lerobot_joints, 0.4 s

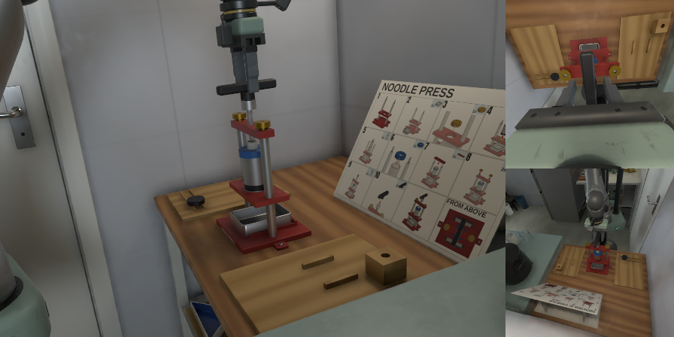R joints 43 26 40 74 -16 86 15, 558 -149 307, 0 0 -100, -33 -94 0, 52. Torso joints 377. Base. Camera 10 -795 395, 61 73 -29, 74 -66 -10
{"j1.pos": 42.6, "j2.pos": 25.7, "j3.pos": 40.1, "j4.pos": 73.7, "j5.pos": -16.4, "j6.pos": 86.0, "j7.pos": 15.1, "grip.pos": 47, "t1.pos": 377.2, "forward.pos": 0.0, "left.pos": 0.0, "turn_left.pos": 0.0}

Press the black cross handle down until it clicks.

{"j1.pos": 42.3, "j2.pos": 26.1, "j3.pos": 40.1, "j4.pos": 72.8, "j5.pos": -16.4, "j6.pos": 87.0, "j7.pos": 15.0, "grip.pos": 0, "t1.pos": 377.1, "forward.pos": 0.0, "left.pos": -0.1, "turn_left.pos": 0.0}
